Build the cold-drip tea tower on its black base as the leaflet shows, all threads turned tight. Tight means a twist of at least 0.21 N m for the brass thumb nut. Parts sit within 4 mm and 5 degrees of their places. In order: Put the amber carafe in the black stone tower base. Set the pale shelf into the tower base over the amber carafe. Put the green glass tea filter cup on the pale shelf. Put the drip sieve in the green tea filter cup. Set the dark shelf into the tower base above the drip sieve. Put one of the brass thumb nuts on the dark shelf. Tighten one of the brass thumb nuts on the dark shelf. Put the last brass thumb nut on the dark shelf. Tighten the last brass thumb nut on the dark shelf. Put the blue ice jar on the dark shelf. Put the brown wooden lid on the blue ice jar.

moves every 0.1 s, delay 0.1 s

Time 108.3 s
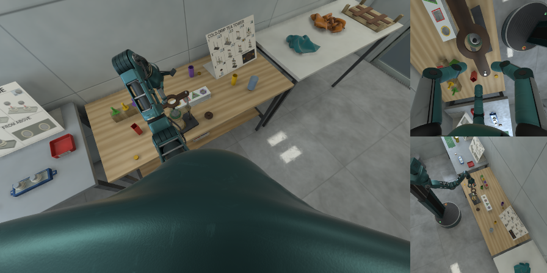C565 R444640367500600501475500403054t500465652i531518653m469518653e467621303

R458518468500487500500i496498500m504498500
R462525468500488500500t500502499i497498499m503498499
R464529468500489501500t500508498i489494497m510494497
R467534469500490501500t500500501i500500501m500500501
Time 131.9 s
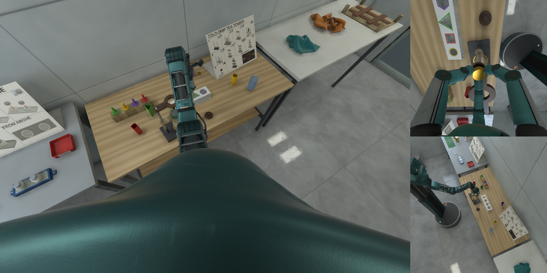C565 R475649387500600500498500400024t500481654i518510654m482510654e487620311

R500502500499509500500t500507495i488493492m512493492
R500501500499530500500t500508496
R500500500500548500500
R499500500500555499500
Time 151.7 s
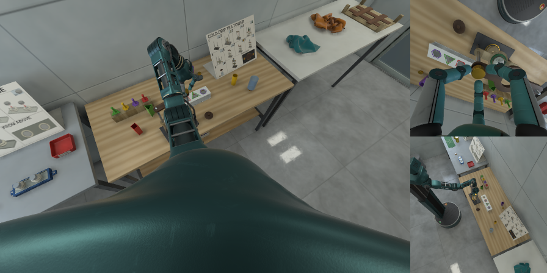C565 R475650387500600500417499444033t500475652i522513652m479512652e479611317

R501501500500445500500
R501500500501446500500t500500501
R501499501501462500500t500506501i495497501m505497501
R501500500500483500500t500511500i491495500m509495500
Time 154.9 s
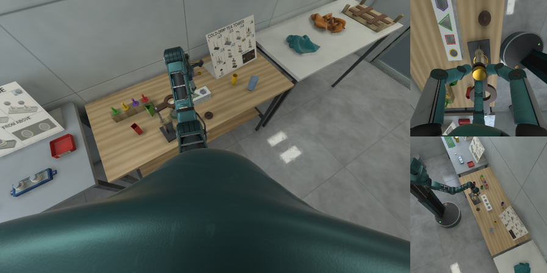C565 R475650387501600501497501400029t500477653i520512652m480511652e486620311

Rt500503498i495497497m505497497
Rt500507495i490494493m510494493
R500501500499509500500t500510495i487493493m513493493
R500500500499530500500
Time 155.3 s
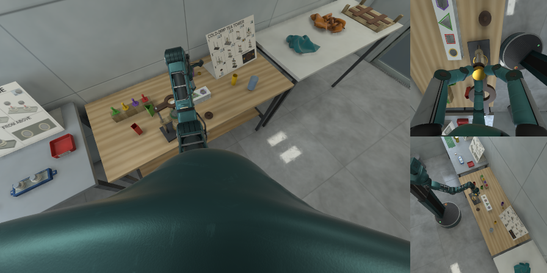C565 R475650387500600500497500400023t500481652i518510652m483510652e487621311

R499499500500547500500
R499499500500555500500
R499499500500556500500
R499499500500556499500
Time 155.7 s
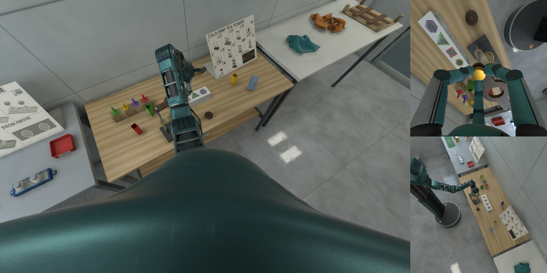C565 R475650387499600499443499418022t500481652i517510651m483510652e482616313

R499499500500555499500
R499499500500552499500
R499499500500547500500t500507497i492495496m509495496
R499499500500529500500t500502499i497498499m503498499
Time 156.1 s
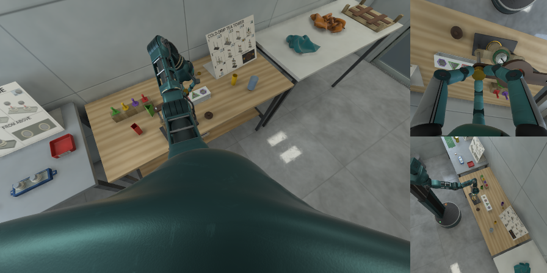C565 R475650387500600500402500482022t500481652i517510651m483510652e477603322

Rt500499500i501500500m499500500
R499499500499500500500t500499500m499501500
R500500500499494500500t500499500i501501500m498501500
R500500500500477500500t500498500i502501500m498501500
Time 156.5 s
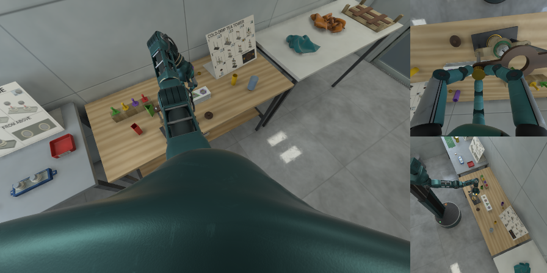C565 R475650387500600500400500507026t500479652i518511652m482510652e477595325

R499500500500459500500t500495500i504502500m496502500
R500500499500448500500t500495500i504502500m496502500
R501500499500445500500
R501501499500445500500m498501500
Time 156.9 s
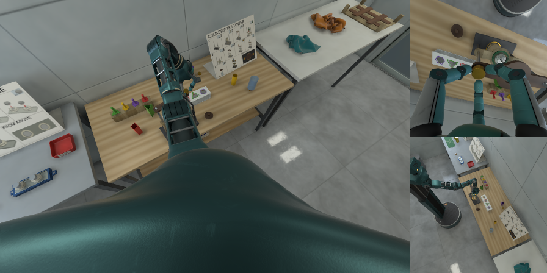C565 R475650387500600500409500458034t500474652i522513652m479512652e478608319

R501500500500445500500
R501500500500445500500
R501500500501448500500t500502500i499499500m501499500
R501500500501465501500t500507500i494497500m506496500
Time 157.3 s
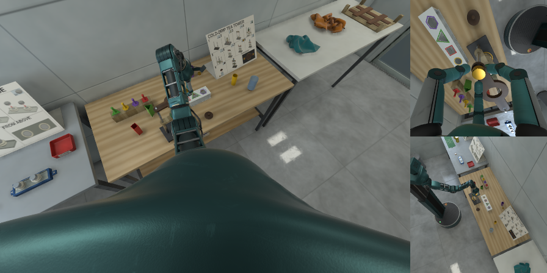C565 R475650387500600499467500406037t500473652i523513652m477513652e484618312

R501500500500486501500t500512500i491495500m510494500
Rt500511500i490494500m510494500
Rt500501499i498499499m502499499
R500501500500501500500t500504496i493496495m507496495
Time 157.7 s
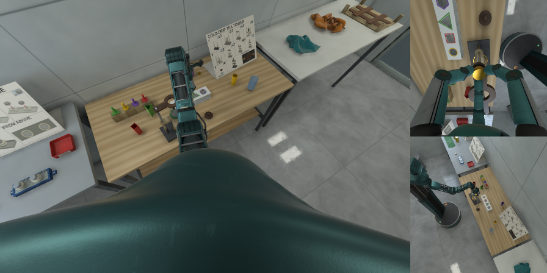C565 R475649387500600500498500400024t500481653i518511653m483510653e487620311

R500502500500504500500t500508494i488493492m512493492
R500501500500521500500t500509495i487493493
R500500500500541500500i488493494
R499499500500553500500t500508497
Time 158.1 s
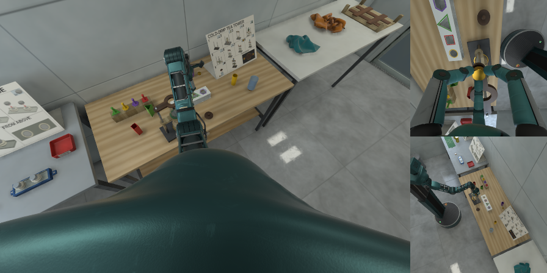C565 R475650387500600500486500401022t500481651i517510651m483510652e486620311

R499499500500556499500
R499500500500556499500
R499499500500556500500
R499499500500553500500
